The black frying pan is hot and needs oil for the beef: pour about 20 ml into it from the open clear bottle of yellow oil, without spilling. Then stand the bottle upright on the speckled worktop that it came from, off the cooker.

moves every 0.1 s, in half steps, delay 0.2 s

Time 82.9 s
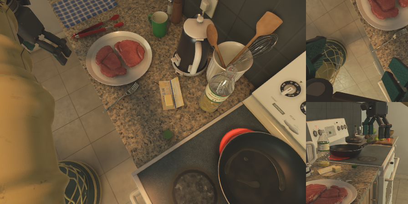C567 R419598329501600501597500477112e478537225

hold
R498500499e492486497
Re477462490
R497498500e467446488
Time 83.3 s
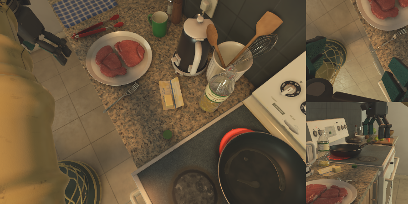C567 R419598329501600500597500477112e478537225

Re462442487
Re458440486
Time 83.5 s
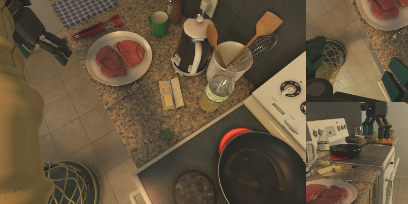C567 R419598329500600500597500477112e474530223

Re454440488
Re451440488
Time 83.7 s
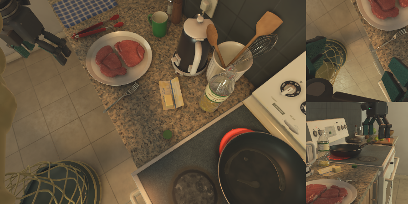C567 R419598329500600500597500478112e470524222

Re447440490
Re443442492
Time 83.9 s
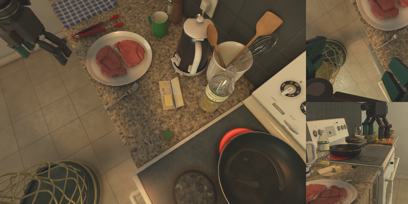C567 R419598329500600500597500477112e465518221

Re442444494
Re438444496
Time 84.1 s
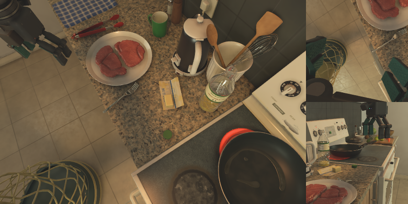C567 R419598329500600500597500478112e459511220

Re437446498
R500498500e436448499
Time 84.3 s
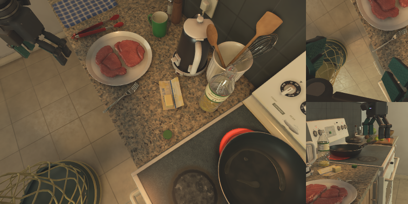C567 R419598329500600500597500478112e452505219

Re433450502
Re430452503
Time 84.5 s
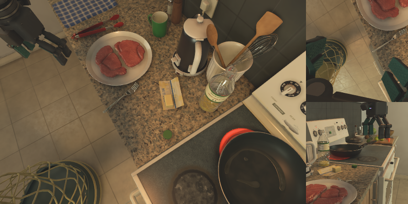C567 R419598329500600500597500478112e445500219

Re428456506
Re444468505
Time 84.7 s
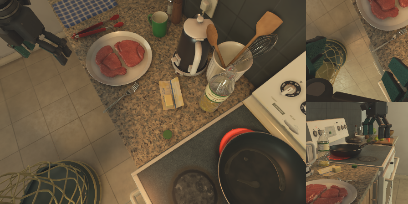C567 R419598329500600500597500478112e442497219

hold
hold
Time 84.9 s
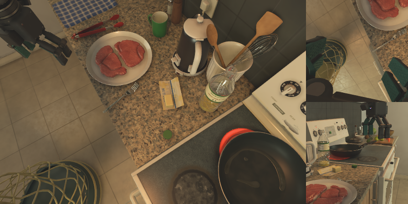C567 R419598329500600500597500478112e432491220

hold
hold
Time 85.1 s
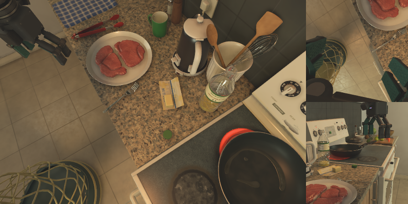C567 R419598329500600500597500478112e431491220

hold
hold
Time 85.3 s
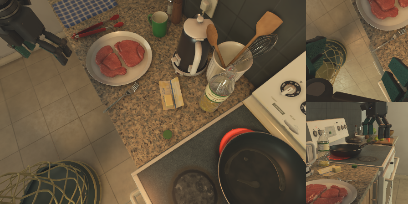C567 R419598329500600500597500478112e431491220

R503504502
R506508505503502500500
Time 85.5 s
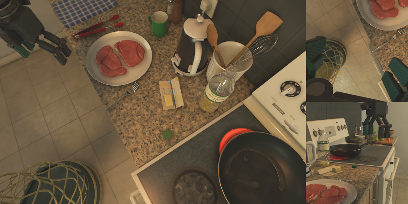C567 R419598329500600500597500478112e431491220

R511514508506504502500e499500502
R517520510509504502500e500500503
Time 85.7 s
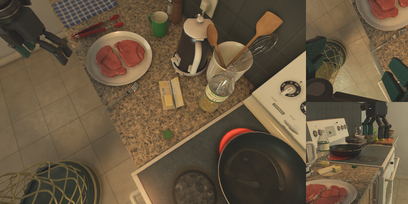C567 R420599329501600501597500477112e431491221

R524526515510506503500e504502505
R531532518512508504500e505504506
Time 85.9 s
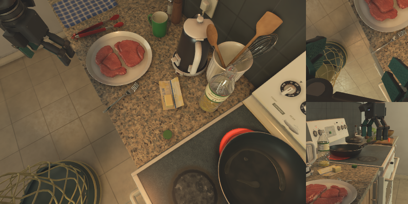C567 R421601330500600504597501476112e431491221

R539538522515508504500e505504506
R544542521517510500500e506506509
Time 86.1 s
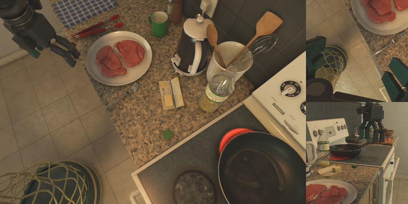C567 R424604332498600507596503474112e432491222

R552546521520512500500e506506509
R560548520522512501500e507506510
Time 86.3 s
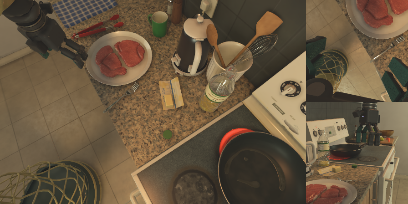C567 R429609335498599514595506470112e433492223

R568548519523512500500e507506510
R575548516525514496500e506506512
